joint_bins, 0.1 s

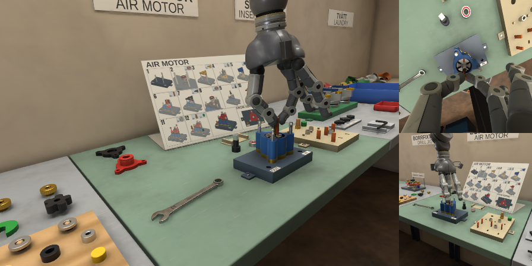R joints -7 40 -9 122 -4 26 110, 486 -30 124, -5 -9 -99, -48 -87 10, 0, tips 0 -12 175, 30 97 176, 0 9 178, -30 96 176. Torso joints 937. Base. Camera 180 424 250, 76 -58 -28, -62 -78 -7

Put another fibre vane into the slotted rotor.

128 129 128 128 128 127 128 1 128 128 128 128 128 128 128 128 128 128 128 128 128 128 128 128
